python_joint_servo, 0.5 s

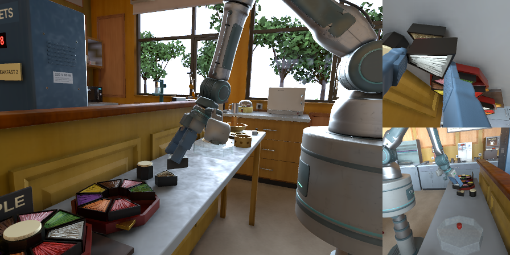R joints 0 39 128 -62 -23 23, 537 87 101, 38 35 -86, -67 74 0, 57. Torso joints 255. Base. Camera 264 743 309, 32 -93 -15, -94 -33 3
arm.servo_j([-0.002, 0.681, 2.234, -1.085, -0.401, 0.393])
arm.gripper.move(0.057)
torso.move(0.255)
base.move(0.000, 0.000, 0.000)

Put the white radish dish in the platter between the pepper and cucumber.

arm.servo_j([-0.147, 0.725, 2.096, -1.571, -0.447, 0.660])
arm.gripper.move(0.054)
